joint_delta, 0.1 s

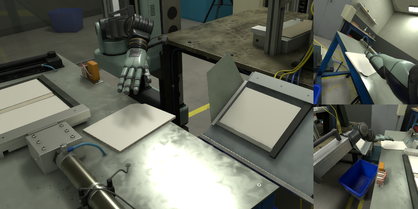R joints -69 104 160 160 155 54 -150, 414 778 783, 23 22 -95, 69 66 31, 28, tips 56 104 74, 26 141 101, 4 154 102, -17 144 97. Torso joints 256. Camera 890 1541 1227, -51 -72 -48, -79 60 -7

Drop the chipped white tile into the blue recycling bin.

R504475510510495475509501t500500500i500503496m500499500r500500500
